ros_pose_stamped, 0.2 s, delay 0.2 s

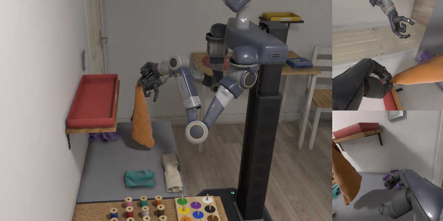R 445 -188 168, 9 78 -62, 99 1 16, 45, tips 15 17 124, 24 77 126, 7 77 125, -10 40 66, -21 39 60. L 493 27 347, 82 0 -58, 1 100 0, 0, tips 17 -45 123, 23 -54 124, 7 -51 123, -10 -43 56, -22 -41 51. Base. Camera 524 1514 942, -9 -89 -44, -100 10 0
right_pose: {position: {x: 0.4455, y: -0.1876, z: 0.1676}, orientation: {x: -0.606, y: -0.664, z: -0.354, w: 0.258}}
right_gripper: {position: 0.0453}
right_thumb: {thumb_x: 0.0149, thumb_y: 0.0168, thumb_z: 0.1244}
right_index: {index_x: 0.0237, index_y: 0.0769, index_z: 0.1255}
right_middle: {middle_x: 0.0068, middle_y: 0.0772, middle_z: 0.1255}
right_ring: {ring_x: -0.0098, ring_y: 0.0404, ring_z: 0.0663}
right_little: {little_x: -0.0214, little_y: 0.0388, little_z: 0.0595}
left_pose: {position: {x: 0.4929, y: 0.0273, z: 0.3474}, orientation: {x: 0.003, y: 0.887, z: 0.000, w: 0.461}}
left_gripper: {position: 0.0000}
left_thumb: {thumb_x: 0.0166, thumb_y: -0.0453, thumb_z: 0.1225}
left_index: {index_x: 0.0231, index_y: -0.0536, index_z: 0.1244}
left_middle: {middle_x: 0.0075, middle_y: -0.0510, middle_z: 0.1231}
left_ring: {ring_x: -0.0100, ring_y: -0.0427, ring_z: 0.0558}
left_little: {little_x: -0.0216, little_y: -0.0414, little_z: 0.0512}
base: {forward: 0.0000, left: 0.0000, turn_left: 0.000}

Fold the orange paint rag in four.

right_pose: {position: {x: 0.4303, y: -0.1721, z: 0.1512}, orientation: {x: -0.616, y: -0.618, z: -0.368, w: 0.321}}
right_gripper: {position: 0.0456}
right_thumb: {thumb_x: 0.0151, thumb_y: 0.0174, thumb_z: 0.1244}
right_index: {index_x: 0.0237, index_y: 0.0771, index_z: 0.1255}
right_middle: {middle_x: 0.0067, middle_y: 0.0772, middle_z: 0.1254}
right_ring: {ring_x: -0.0098, ring_y: 0.0406, ring_z: 0.0659}
right_little: {little_x: -0.0209, little_y: 0.0390, little_z: 0.0592}
left_pose: {position: {x: 0.4927, y: 0.0274, z: 0.3476}, orientation: {x: 0.003, y: 0.887, z: 0.000, w: 0.461}}
left_thumb: {thumb_x: 0.0186, thumb_y: -0.0674, thumb_z: 0.1113}
left_index: {index_x: 0.0212, index_y: -0.0436, index_z: 0.1200}
left_middle: {middle_x: 0.0057, middle_y: -0.0426, middle_z: 0.1187}
left_ring: {ring_x: -0.0102, ring_y: -0.0428, ring_z: 0.0555}
left_little: {little_x: -0.0212, little_y: -0.0414, little_z: 0.0512}
